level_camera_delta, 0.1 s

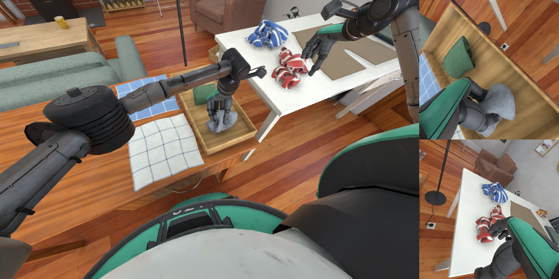R 350 289 457, 1 100 1, 7 -1 100, 75, tips 15 2 125, 21 92 125, 4 92 125, -12 93 122, -27 91 108. L 66 448 329, 7 86 -51, 34 -50 -80, 9, tips 17 -29 126, 20 -54 126, 4 -53 127, -13 -49 122, -27 -49 109. Base. Head -15 55. Camera 1276, 3 88 47, 100 -3 0

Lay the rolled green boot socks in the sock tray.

R500500500500500500501t500500500i501501500m500500500r500500500l499502500 L500501500502500500494t499499498i501490501m500488500r499483503l496485503 B500500500
